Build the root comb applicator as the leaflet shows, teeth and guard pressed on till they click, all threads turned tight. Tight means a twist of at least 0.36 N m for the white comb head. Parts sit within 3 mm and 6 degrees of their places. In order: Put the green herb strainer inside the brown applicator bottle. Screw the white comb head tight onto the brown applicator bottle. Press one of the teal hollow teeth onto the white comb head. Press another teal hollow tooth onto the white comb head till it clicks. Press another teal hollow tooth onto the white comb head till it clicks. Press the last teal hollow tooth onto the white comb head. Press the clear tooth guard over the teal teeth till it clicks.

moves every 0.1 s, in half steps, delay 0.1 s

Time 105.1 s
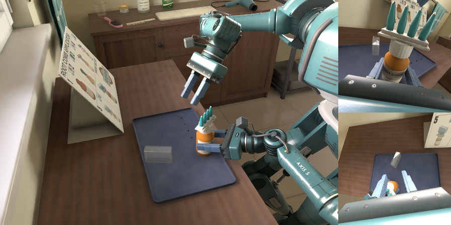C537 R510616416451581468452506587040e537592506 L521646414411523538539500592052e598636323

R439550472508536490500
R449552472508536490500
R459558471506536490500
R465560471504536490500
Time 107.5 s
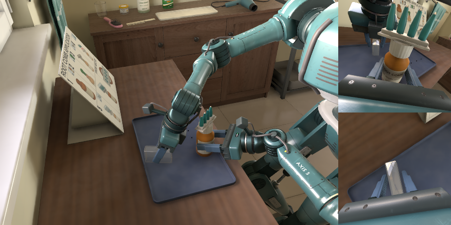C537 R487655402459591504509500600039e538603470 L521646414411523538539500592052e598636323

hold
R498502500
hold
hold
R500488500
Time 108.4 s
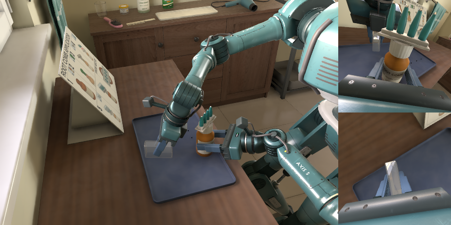C537 R488647402458591501503500600025e537601472 L521646414411523538539500592052e598636323

R520428505502466500500
R524432507500464500500
R526438509500462500500
R528442513500462498500
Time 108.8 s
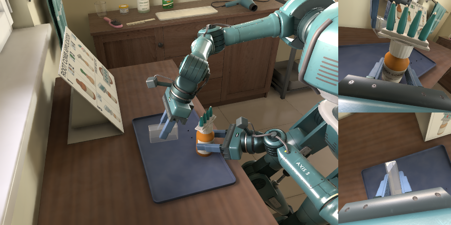C537 R492634404458591493481499598025e534595480 L521646414411523538539500592052e598636323

R535446517498462496500
R541450519498464496500
R547454518498464496500
R553456514498464498500
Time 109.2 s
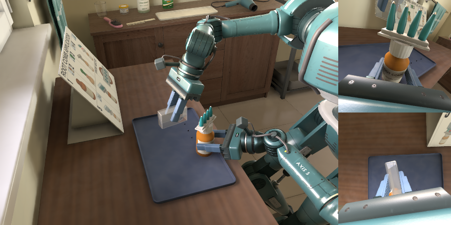C537 R501621408464591479452501588025e534591490 L521646414411523538539500592052e598636323

R556462512498464498500
R562468506500462500500
R564474500500464500500
R562482496502466500500
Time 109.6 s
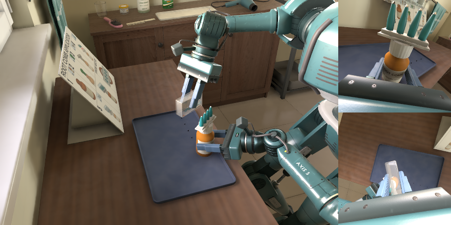C537 R512614410470591470433502574025e535589497 L521646414411523538539500592052e598636323

R554488494502470500500
R536502495500478502500
R518514497500490500500
R506514498
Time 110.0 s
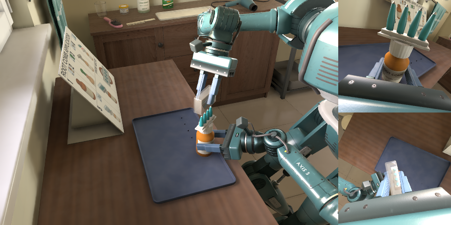C537 R523612409476591465418501557025e535588499 L521646414411523538539500592052e598636323

R500506498
R498502500500500500500
hold
R500500500
hold
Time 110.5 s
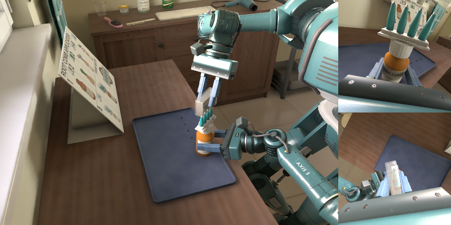C537 R524613409477591465418501557025e535589499 L521646414411523538539500592052e598636323

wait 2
R500502500
R500506500500498502500
R500518500
R498526500
R498532500
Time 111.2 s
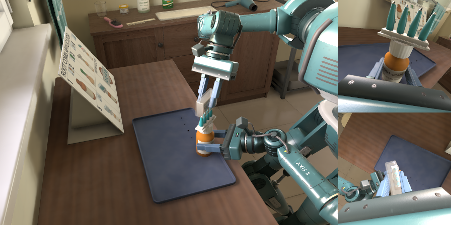C537 R524614409477591465417500556025e535590500 L521646414411523538539500592052e598636323

R500534502
R500530500
R500524500
R498518500
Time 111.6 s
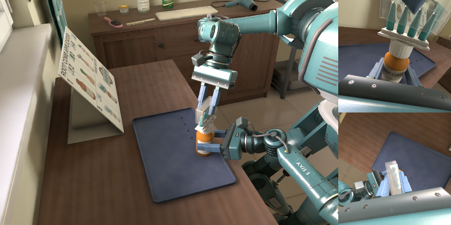C537 R524620409477591465417500556025e536594501 L521646414411523538539500592052e598636323

R498514500
R500512500
R500512500
hold
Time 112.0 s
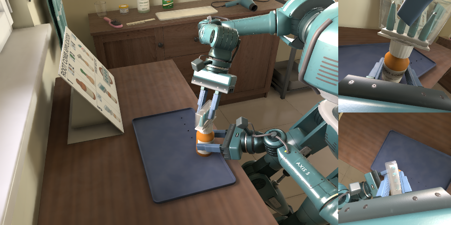C537 R524624409477591465417500556025e536595501 L521646414411523538539500592052e598636323

hold
hold
R498512500
R500518500
R500528502
